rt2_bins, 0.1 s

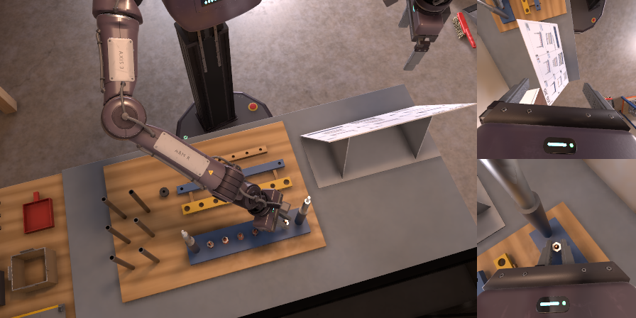R 624 -70 68, 38 43 -82, 75 -67 0, 16. L 464 299 475, 0 0 -100, -86 50 0, 110. Base. Camera 831 -284 1216, -36 15 -92, 45 89 -3

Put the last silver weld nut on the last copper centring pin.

0 128 128 126 128 128 128 255 128 128 128 128 128 128 0 128 128 128
